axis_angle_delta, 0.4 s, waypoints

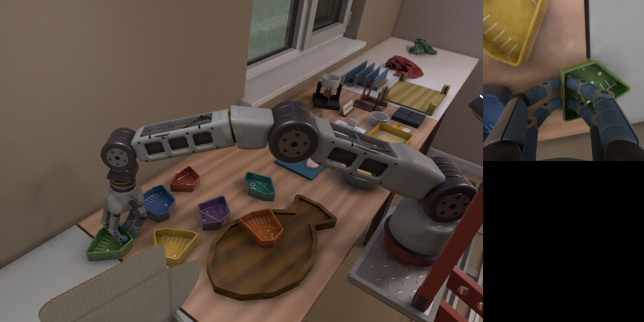R 898 504 27, 2 8 -100, 13 99 8, 7, tips 18 -12 146, 18 11 147, -18 11 147, -18 -11 147. Base. Camera 301 889 752, 45 -68 -58, -79 -60 8

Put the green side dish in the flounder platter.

position: 0.0 0.0 -0.1; gripper: 0.0; thumb: 0.0 0.5 0.0; index: 0.0 -0.5 -0.1; middle: 0.0 -0.5 -0.1; ring: 0.0 0.5 -0.1
base: 0.0 0.0 0.0
